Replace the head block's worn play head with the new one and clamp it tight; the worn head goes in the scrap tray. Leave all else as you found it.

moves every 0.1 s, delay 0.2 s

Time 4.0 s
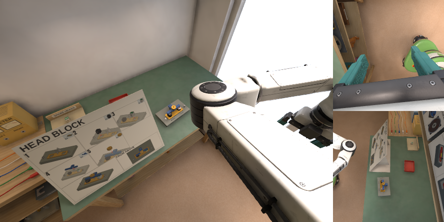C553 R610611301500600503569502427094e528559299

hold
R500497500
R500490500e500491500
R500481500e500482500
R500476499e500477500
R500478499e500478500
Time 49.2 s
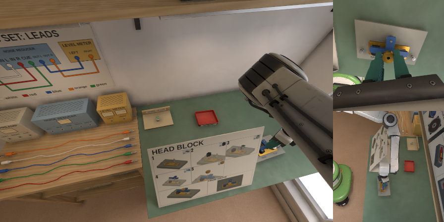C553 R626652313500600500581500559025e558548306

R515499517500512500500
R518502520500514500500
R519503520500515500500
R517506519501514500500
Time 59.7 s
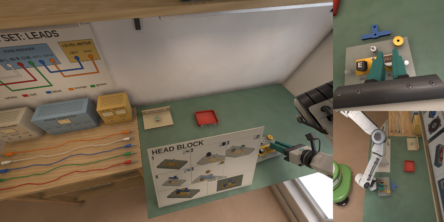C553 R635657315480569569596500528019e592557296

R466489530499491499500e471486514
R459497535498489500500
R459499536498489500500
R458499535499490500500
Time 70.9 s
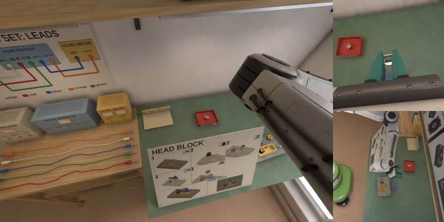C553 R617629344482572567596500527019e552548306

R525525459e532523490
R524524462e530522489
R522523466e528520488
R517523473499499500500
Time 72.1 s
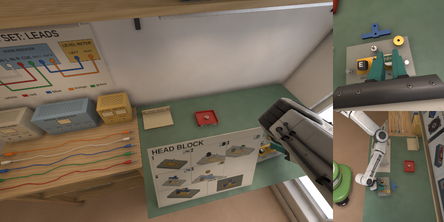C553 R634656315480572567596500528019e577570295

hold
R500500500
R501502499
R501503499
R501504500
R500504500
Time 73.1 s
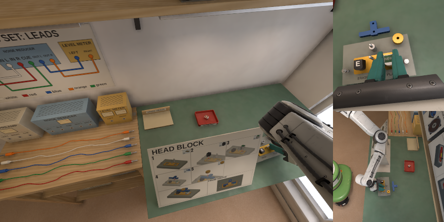C553 R635659315480572567596500528019e578572294

R500503500
R500500500
hold
hold
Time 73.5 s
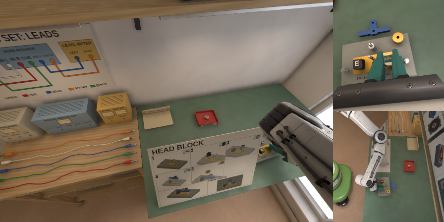C553 R635660315480572567596500528019e578573293

hold
hold
hold
R499500500500500500512
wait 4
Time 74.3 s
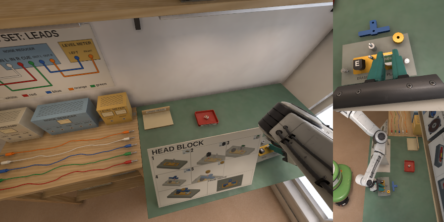C553 R635660315481572567596500528019e578573294

hold
R500498500
R500490500
R500480501
R497473504496500499500
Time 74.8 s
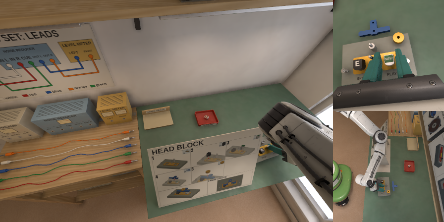C553 R634660315480572567596500528031e578572294

R494472509492500498500
R490482515488499497500
R488494518485500496500
R487501519483500495500
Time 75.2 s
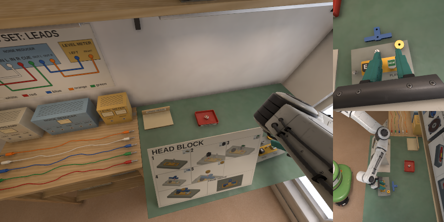C553 R633650317482576562596500528031e572567298

R487502519483500495500
R487503520483500495500
R486503520483500494500
R487502518483499494500
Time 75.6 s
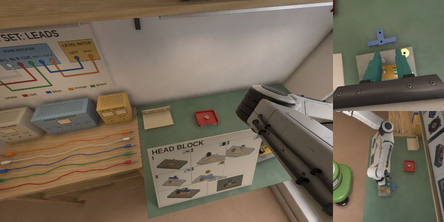C553 R629649324486588546596501529031e559564301

R488502517484500495500
R489504516486500495500
R490506514487500496500
R491510511489500497500
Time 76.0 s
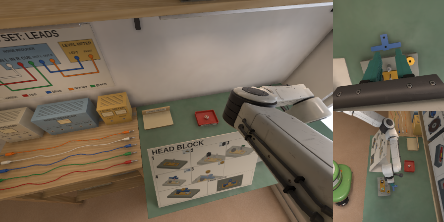C553 R623650333493598519596501529031e551565300

R493514509491500497500
R495517506494500498500e507507497
R498517504497500499500e508505497
R500514501
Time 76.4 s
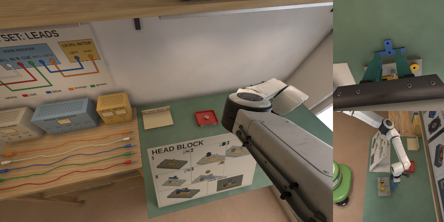C553 R619654338499600503596501529031e551569299

R500509500
R500504500
hold
hold
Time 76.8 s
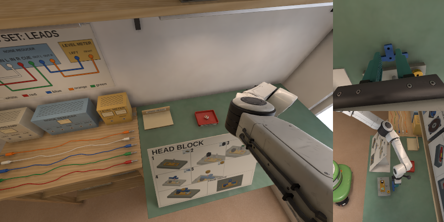C553 R618661339499600500596501529031e554571298

hold
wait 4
Re500496502
Re502488506
Re504482509
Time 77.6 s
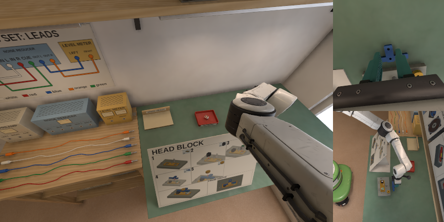C553 R618661339499600500596501529031e554571298

Re505481509
R500500499e506481508
Re508480508
Re508481507
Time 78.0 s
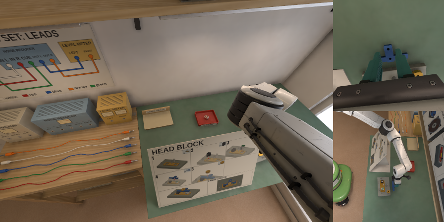C553 R618661339499600500596501528031e556565301

Re508483506
R500499500e509483505
Re510483504
hold
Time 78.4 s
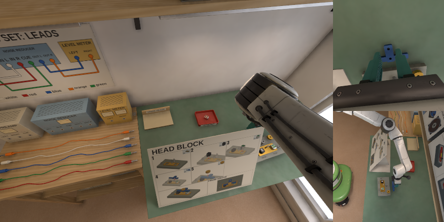C553 R619661339499600500596501529031e559557304

hold
hold
R500507500
R500514500
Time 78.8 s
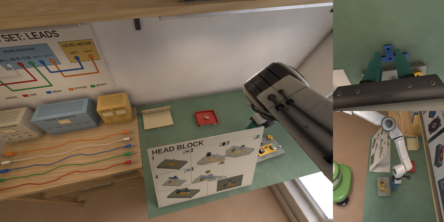C553 R619661339499600500596501529031e562553305

R500516499e499518493
R500514500
R499511500
R500507500
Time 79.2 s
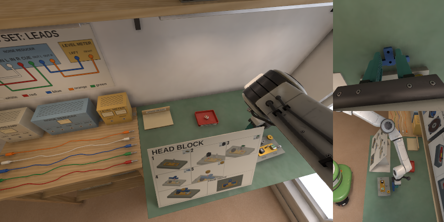C553 R618665339499600500596501529031e563558303

hold
hold
hold
R500500500500500499482
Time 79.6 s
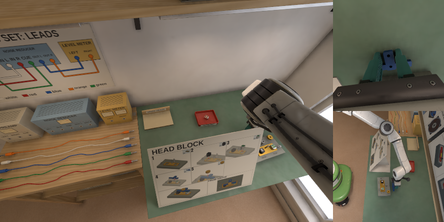C553 R618669339499600500596501529031e563561302

hold
hold
hold
hold
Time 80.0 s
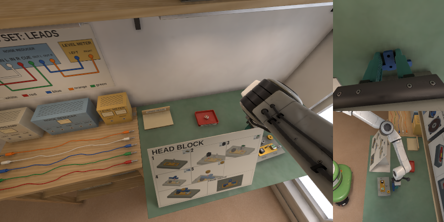C553 R618669339500600500596500529028e563561302

hold
R500498499
R500489499500500500492
R500477500
R501465497
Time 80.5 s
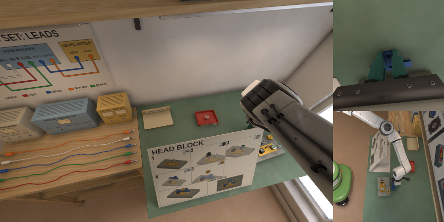C553 R618669339500600500596500529019e563561302

R503460491
R507468479
R509481469
R510492466
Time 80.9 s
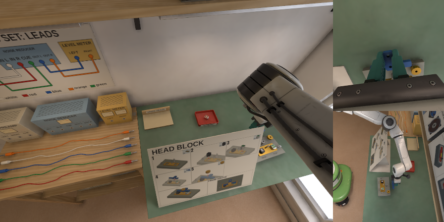C553 R619656337501600500596499529019e558551305

R509497470e505491502
R508500474
R507501480
R504504487
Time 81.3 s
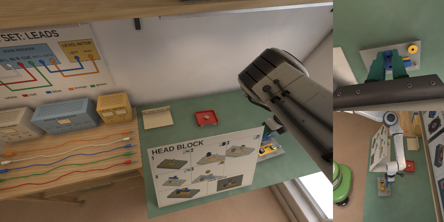C553 R623651324500600500596500529019e557545307

R502506494
R501505498
hold
hold
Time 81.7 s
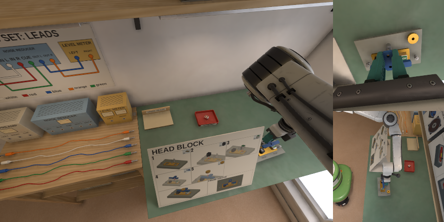C553 R625652318500600500596500529019e559545307

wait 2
R500501501
R500502502
R500504501
R500505500
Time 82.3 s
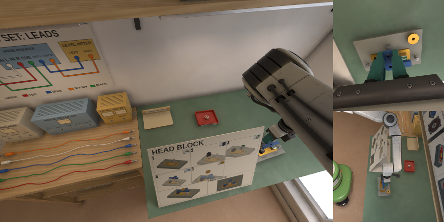C553 R625653318500600500596500529019e559546307

R500506499
R499505500
R500505500
R500505500
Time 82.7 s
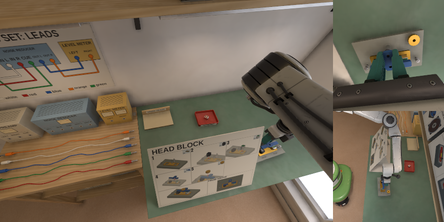C553 R625655319500600500596500528019e559548306

R500506500
R500506501
R500505501
R500503501
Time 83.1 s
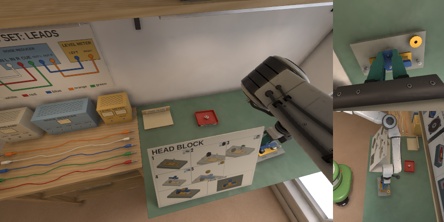C553 R625658318500600500596500529019e560550306

hold
hold
R500500500
hold
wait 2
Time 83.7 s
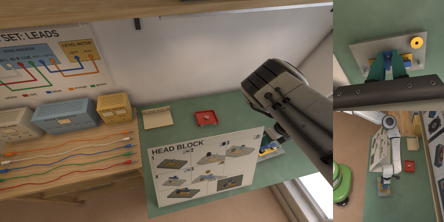C553 R625659319500600500596500529019e560551306

R500500500500500500515
hold
hold
hold
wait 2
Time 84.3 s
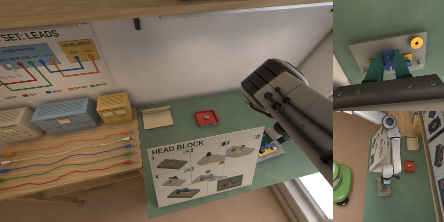C553 R625659319500600500596500529031e560551305

R500496500
R500489500
R503484502
R511486507
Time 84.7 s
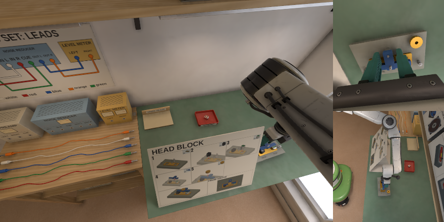C553 R625658319500600500596500529034e560551306

R519491511
R523497512
R522501511e523505496
R518502510
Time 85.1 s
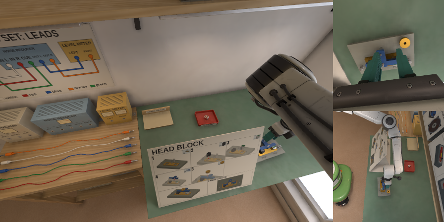C553 R629653321500600500596500529034e562549306

R514501509
R510501506501500500500
R506500503
R502500501
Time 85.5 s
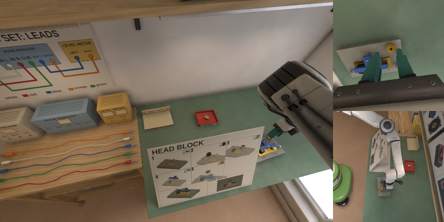C553 R638654326500600499596500529034e570551304

hold
hold
R500508500
R500516500
R500519500
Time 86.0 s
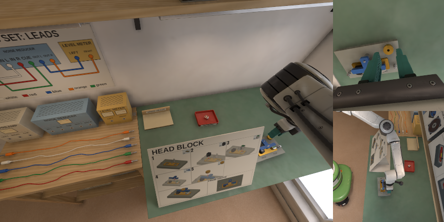C553 R638654326500600500596500529034e572552304

R500516500
R500512500
R500508500
hold
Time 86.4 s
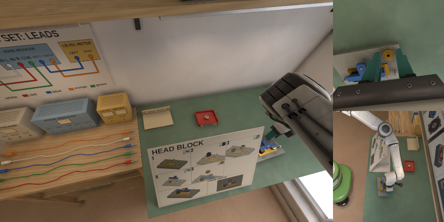C553 R638661327500600500596500529034e574558302

R500501500
hold
hold
R500499500500500500483
hold
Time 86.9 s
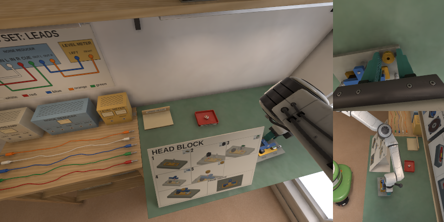C553 R638663327500600500596500529034e574559301

hold
hold
R500500500
hold
R500495500
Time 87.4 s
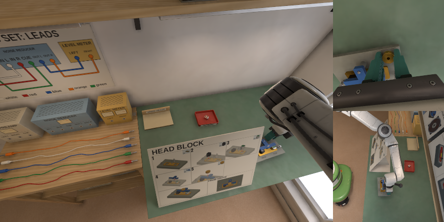C553 R638663327500600500596500529025e574559301

R500485500500500500490e498487506
R499475499500497500500e494479509
R498469497500492500500e489476509
R494474493499481500500e487479508
R490484488499466500500e488483507
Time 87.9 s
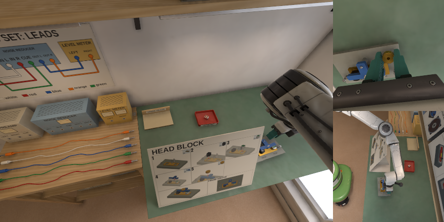C553 R638657326500600501595500530025e573554303

R487494484500456501500
R487497484500453500500
R487499485499455500500e489493503
R488500486499460500500
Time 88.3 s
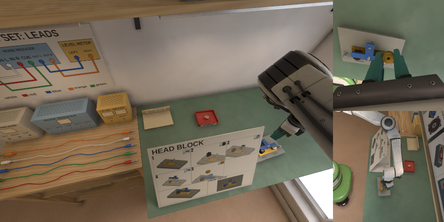C553 R635650322500600501573500568025e567546306

R490499488500465500500
R491500489500469500500
R493500491500474501500e497495501
R494501493499479501500
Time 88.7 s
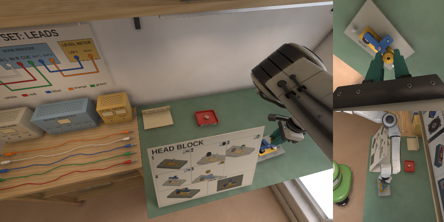C553 R630649316500600500522500597025e562543307

R496502495500484500500
R497505496500490500500
R499505498500495500500
hold
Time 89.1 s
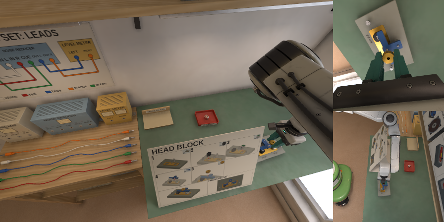C553 R627650313500600500490500599025e561543307

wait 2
R500500499
R500502499
R500503499
R500504500
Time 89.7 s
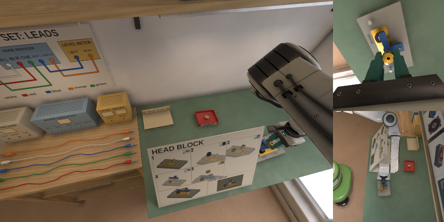C553 R627651313500600500485500599025e561544307

R500504500
R499505500
R499504500
R500504500
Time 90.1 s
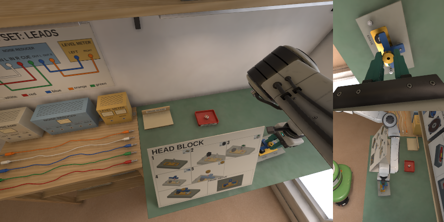C553 R627653313500600500486500599025e561545307

R500503499
hold
R500500500
hold
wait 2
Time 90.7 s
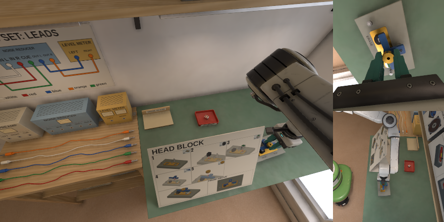C553 R627654313500600500486500599025e561546307

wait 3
R500501499500503500500
R500501499500520500500
R500501499500538500500e501501500
R500501499500548500500
R500501499500550500500e501500500
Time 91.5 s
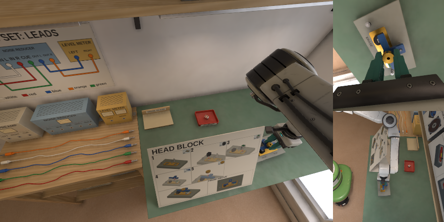C553 R627654313500600500497500600025e561546307

R500501499500550500500
R500501499500550500500e502500500
R500501500500550500500
R500501500500550500500e502500500
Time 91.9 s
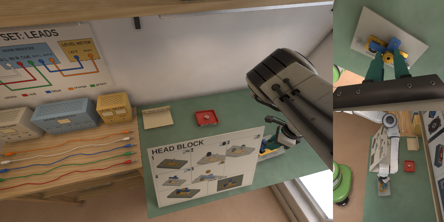C553 R627654313500600500563500578025e561546307

R500501500499550500500
R500501500500550500500e501500500
R500501500500550500500
R500501500500550500500e502500500
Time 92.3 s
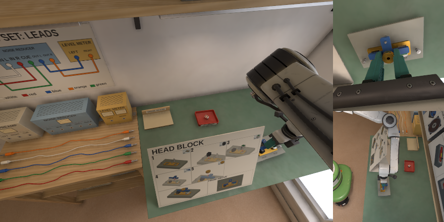C553 R627655313500600500599500516025e561546307

R500501500500550500500
R500501500500551500500e502500500
R500501500500550500500
R500501500500547500500
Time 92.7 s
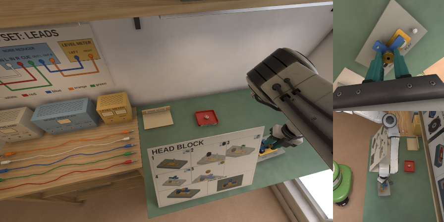C553 R627655313500600500589500455025e561546307

R500501500500530500500
hold
R500501500500502500500
hold
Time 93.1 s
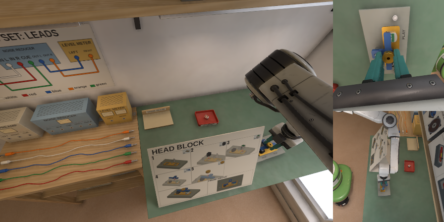C553 R626655313500600500538500408024e561547306

R500500500
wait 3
R500500500500500500510
R500500500500500500508
hold
hold
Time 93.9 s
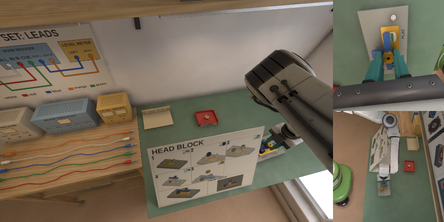C553 R626655313500600500537500407024e560547306

R500499500500498500500
R500500499500482500500
R500500499500462500500e501501500
R500501499500450500500
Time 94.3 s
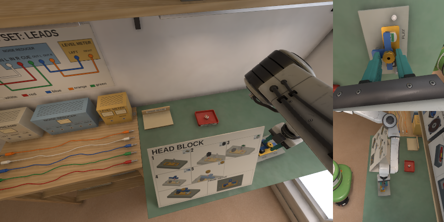C553 R626655313500600500538500407032e560547306

R501500500500447500500e501500500
R500500500500446500500
R500499500500446501500e501499500
R500499500500446501500
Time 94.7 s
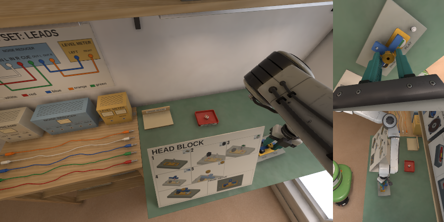C553 R627655312500600500586500449032e560547306

R500499500501447500500e500500500
R500500500501447500500
R500500500500446500500e500500500
R500500500500446500500
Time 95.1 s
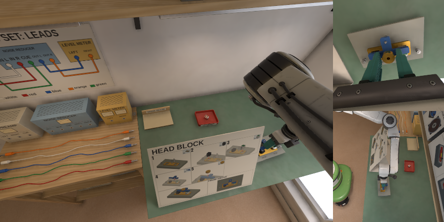C553 R627655312500600500597500526032e560548306

R500499500500446500500e499500500
R500499499500446500500
R500499500500446500500e500500500
R500499500500446500500
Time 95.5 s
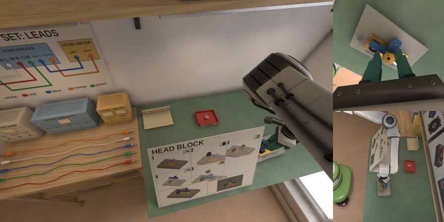C553 R627655313500600500541500591032e560548306

R500499500500446500500e500500500
R500500499500447500500
R500500500500447501500e501500500
R500499500500446501500
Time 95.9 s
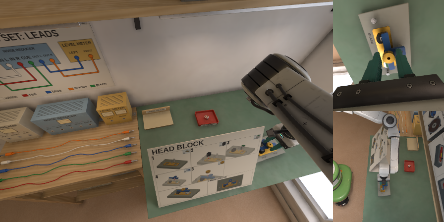C553 R627655313500600500463500593032e559549306

R500499500501446500500
R500499499501446500500e499501500
R500500500500446500500
R501500500500446500500e499502499
